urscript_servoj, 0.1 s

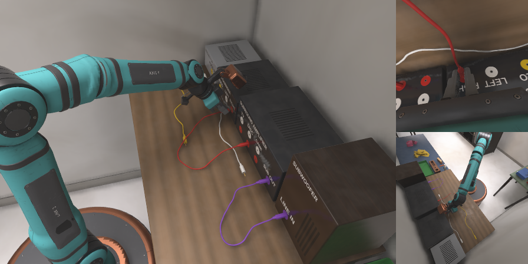R joints -50 0 118 -36 37 61, 543 453 839, 58 14 -80, -24 97 0, 12. Camera 435 -369 1580, 1 69 -72, 100 -2 0
servoj([-0.8743, -0.0069, 2.0617, -0.6348, 0.6435, 1.0588])
rq_move(228)

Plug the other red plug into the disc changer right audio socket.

servoj([-0.8625, 0.0083, 2.0470, -0.6308, 0.6363, 1.0471])
rq_move(255)
